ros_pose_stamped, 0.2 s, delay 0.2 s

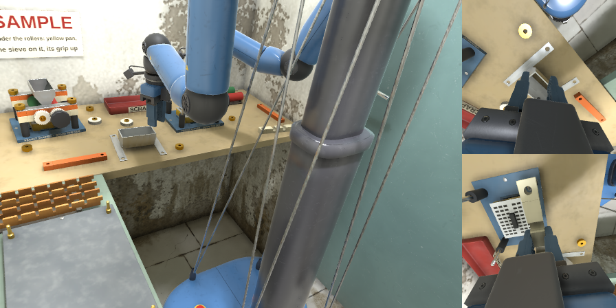R 465 6 136, 0 0 -100, -100 -1 0, 21. L 370 208 103, 0 0 -100, -57 82 0, 34. Base. Camera -526 539 572, 70 -49 -51, -51 -85 12
right_pose: {position: {x: 0.4654, y: 0.0057, z: 0.1357}, orientation: {x: -0.712, y: 0.703, z: 0.002, w: 0.001}}
right_gripper: {position: 0.0212}
left_pose: {position: {x: 0.3702, y: 0.2080, z: 0.1031}, orientation: {x: 0.299, y: -0.954, z: 0.000, w: 0.000}}
left_gripper: {position: 0.0336}
base: {forward: 0.0000, left: 0.0000, turn_left: 0.000}

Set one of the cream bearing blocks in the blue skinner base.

right_pose: {position: {x: 0.4653, y: 0.0055, z: 0.1273}, orientation: {x: -0.712, y: 0.702, z: 0.002, w: 0.000}}
right_gripper: {position: 0.0004}
left_pose: {position: {x: 0.3703, y: 0.2080, z: 0.1030}, orientation: {x: 0.299, y: -0.954, z: 0.000, w: 0.000}}
base: {forward: 0.0002, left: -0.0001, turn_left: 0.000}
